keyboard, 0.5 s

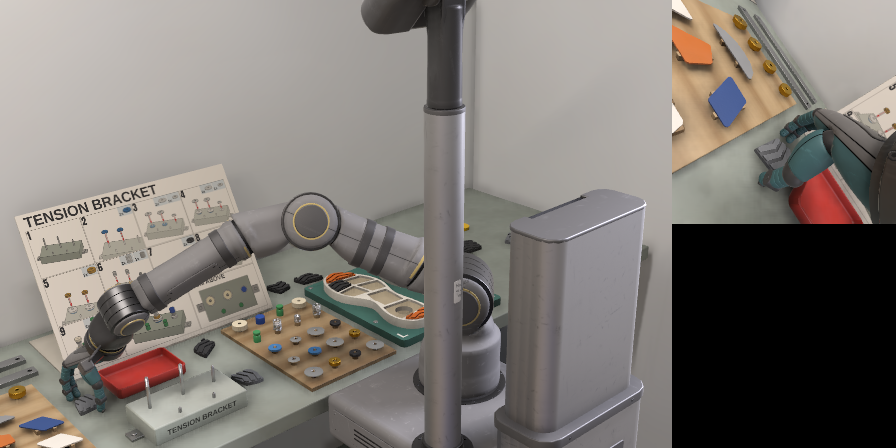R -440 832 1344, 0 100 0, -82 0 58, 56, tips 12 5 105, 18 74 106, 3 74 105. Base. Camera 844, -1 37 93, 100 4 0

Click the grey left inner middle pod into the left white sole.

> r2 x25 thumb 0 14 0 index 0 -12 0 middle 0 -15 0
